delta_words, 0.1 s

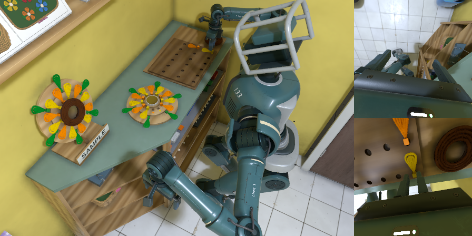R 214 981 1292, -1 100 0, 43 0 90, 20. L -27 905 399, 0 100 1, -80 0 60, 110. Base. Camera 1840, 2 78 63, 100 -3 0

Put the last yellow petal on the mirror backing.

R right 2 down 2 away 3 tipaway 0 L right 0 B500500500
